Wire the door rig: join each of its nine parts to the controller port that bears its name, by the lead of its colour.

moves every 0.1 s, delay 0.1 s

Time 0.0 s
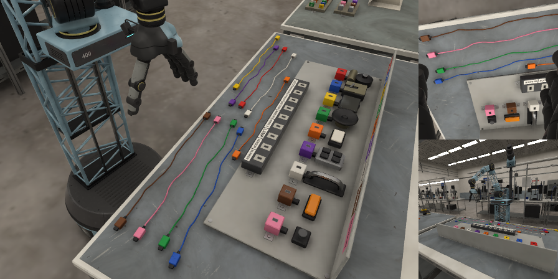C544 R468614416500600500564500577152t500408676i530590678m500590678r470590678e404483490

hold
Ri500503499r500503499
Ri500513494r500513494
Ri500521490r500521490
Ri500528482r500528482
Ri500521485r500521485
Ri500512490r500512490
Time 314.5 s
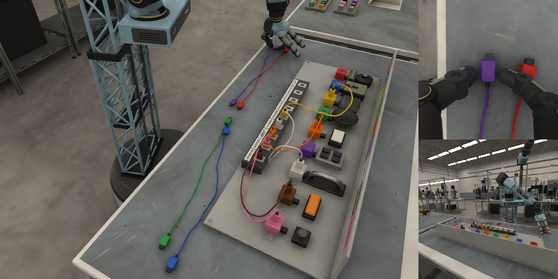C544 R582687616517593534587502451024t500474676i530625657m500522678r470624657e538549509

Rt500506500m500495500
Rt500506500m500495500
Rt500502499m500498499
Rt500506498i500498501m500491497r500497502
Rt500510495i500494505m500485493r500493506
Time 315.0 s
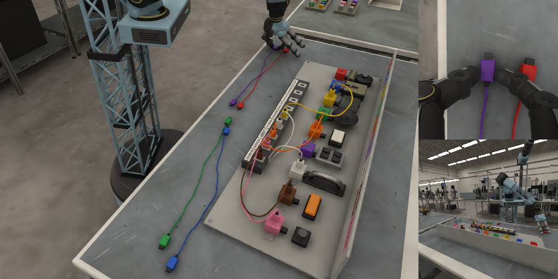C544 R582687616517593534587502451017t500477677i530625657m500518679r470624657e538549509

Rt500513495i500492507m500481492r500493506
Rt500513495i500492506r500492506
Ri500492506r500492506
Ri500492506r500492506
Ri500492505r500492505
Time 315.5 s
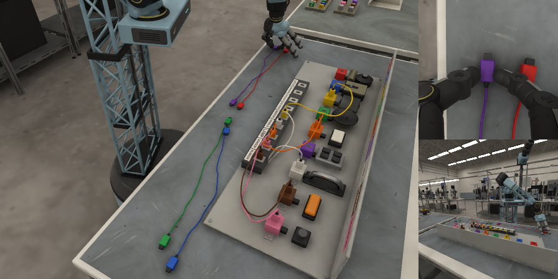C544 R582687616517593534587502451014t500478675i530614666m500516677r470614666e538549509

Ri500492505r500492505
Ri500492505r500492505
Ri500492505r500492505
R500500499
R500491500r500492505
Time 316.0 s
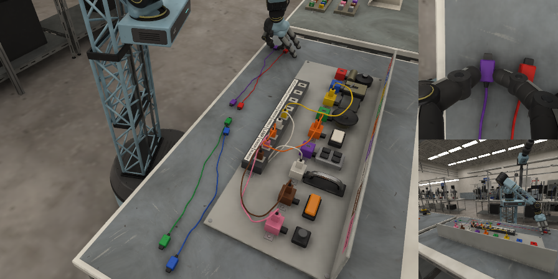C544 R582687616518593533587501451014t500478675i530602673m500516677r470607670e538549509

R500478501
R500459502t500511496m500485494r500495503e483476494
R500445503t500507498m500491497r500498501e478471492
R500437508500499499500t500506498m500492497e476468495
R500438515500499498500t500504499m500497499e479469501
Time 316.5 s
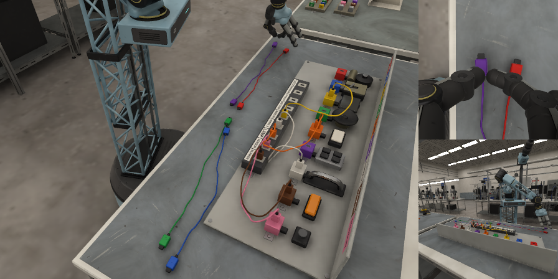C544 R582669617518593533587501450000t500484673i530600675m500507674r470599675e532540508

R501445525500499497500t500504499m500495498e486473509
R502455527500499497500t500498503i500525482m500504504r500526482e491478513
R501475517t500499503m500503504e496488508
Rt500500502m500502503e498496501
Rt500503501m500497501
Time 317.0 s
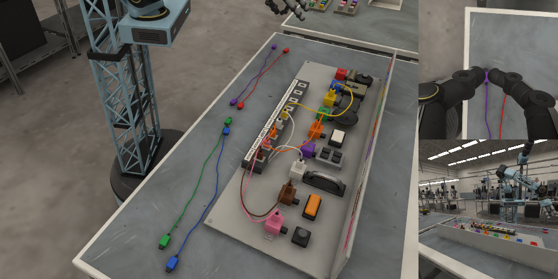C544 R582647626521592533588497452002t500484676i530620661m500510678r470621661e525527512

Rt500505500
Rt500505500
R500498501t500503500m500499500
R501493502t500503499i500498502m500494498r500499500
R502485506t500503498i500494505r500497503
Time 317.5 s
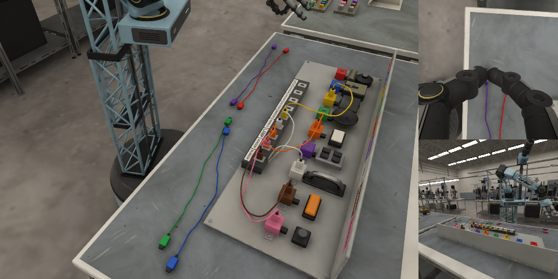C544 R583647626521592533588497452000t500488676i530624657m500508679r470624658e525527511

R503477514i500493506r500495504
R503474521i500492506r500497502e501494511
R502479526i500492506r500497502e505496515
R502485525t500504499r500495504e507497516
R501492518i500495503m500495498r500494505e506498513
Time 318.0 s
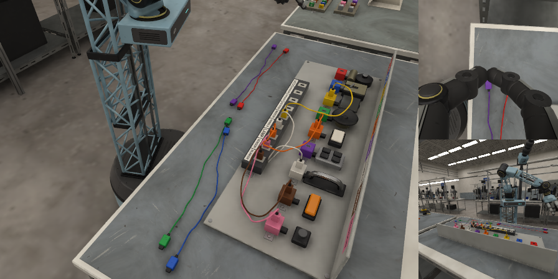C544 R584637634521592533588497452000t500487676i530615664m500507678r470618663e525524516

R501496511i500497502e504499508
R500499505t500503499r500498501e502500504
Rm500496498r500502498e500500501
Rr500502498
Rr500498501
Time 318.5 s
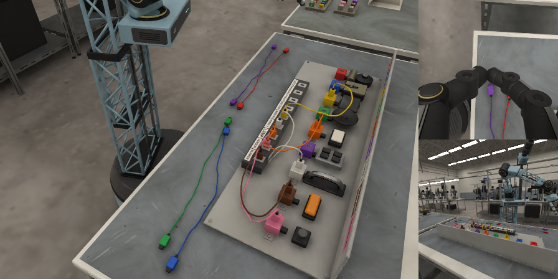C544 R584635640521592533588497452000t500488676i530611668m500507678r470613666e527523520

hold
R500500499t500502498
R499504495t500499499i500502498m500500499r500501499
R498510489t500491500i500508494m500510500r500508494
R496521480500499500500t500485500i500512491m500519500r500512491e499508486
R494531471500497501500t500485500i500512491m500519500r500511492e500514479
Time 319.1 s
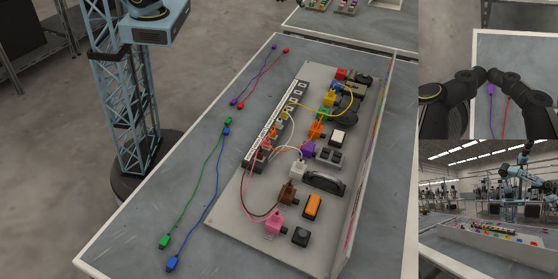C544 R584637638521592533588497452000t500486676i530612666m500509678r470613666e526524519

R493540466500496502500m500513500r500507494e502520475
R494544467500496501500m500505500r500503497e504523476
R493548470499495501500t500498500e507526479
R494549474499495502500e509527484
R496546480r500503497e510525489
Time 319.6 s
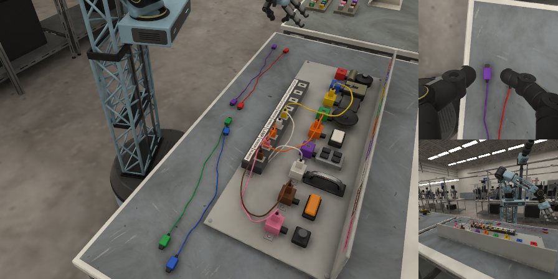C544 R581657622517592534591499458032t500471676i530624657m500527678r470620661e528534507

R497541486500498501500r500503497
R498530491r500503497
R499519495r500503497
R499509498r500506494
hold
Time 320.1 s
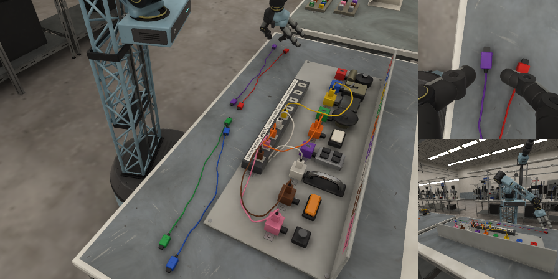C544 R579675615514593535592500461032t500471676i530624657m500527678r470618663e532544504

R500500500
hold
hold
hold
R501506504
R502512508500499501500e511513505
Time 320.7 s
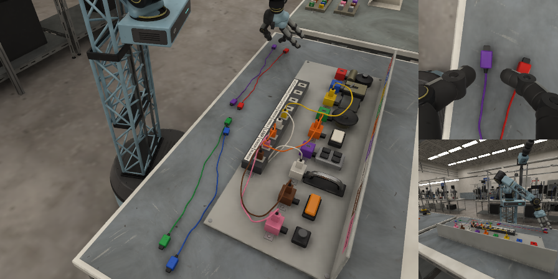C544 R579676615515593535592500461032t500471676i530624657m500527678r470619662e532544505

R503518509e513517505
R502519506
R501517503
R500514502
R500510500
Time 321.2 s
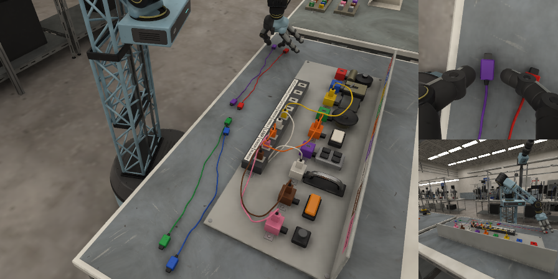C544 R580685619513593535593501462032t500471676i530624657m500527678r470619662e538550508

R500506500
hold
hold
Rt500503500m500497500
R500501500500500500500t500504500m500495500
hold
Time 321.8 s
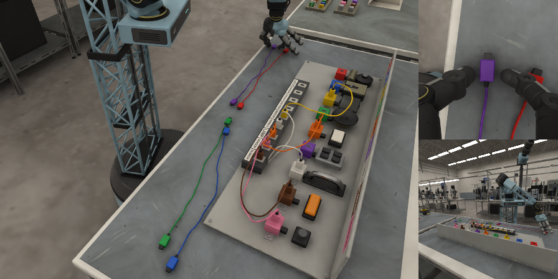C544 R580687619513593535593501462031t500472676i530624657m500526678r470619662e539551509

Rt500504500m500495500
R500501500500500500500t500504500m500495500
Rt500504500m500495500
Rt500504500m500495500
Rt500504500m500495500
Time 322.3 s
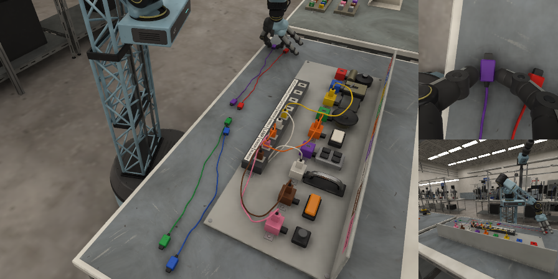C544 R580687619513593535593502462020t500476676i530624657m500519678r470619662e539552508

Rt500501500m500499500
Rt500504499i500499501m500494498r500505496
Rt500509497i500493506m500487495r500501499
Rt500512495m500481492r500497503
Rt500512495i500492506m500483492r500492506
Rt500513496i500492506m500483493r500493506
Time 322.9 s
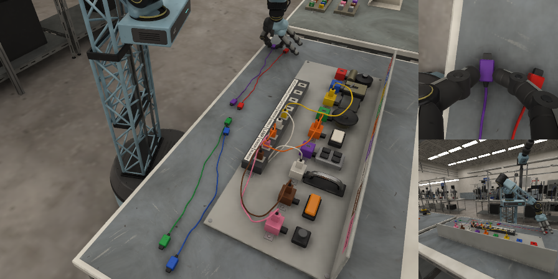C544 R580687619513593535593502462015t500477676i530620661m500515678r470618663e539552508

Ri500492506r500494505
Ri500492505r500494504
Ri500492505r500496502
Ri500492505r500496502
Ri500492505r500494503
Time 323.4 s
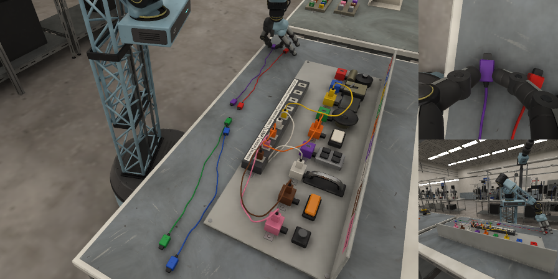C544 R580687619513593535593502462014t500478676i530608670m500515678r470609669e539552508

R500496500i500492505r500492505
R500486500i500495503r500492505e494492495
R501468501i500497501r500492504e488485493
R504451502t500508497m500488495r500496502e482476491
R510441506500500499500t500507497i500499500m500490496e481473494
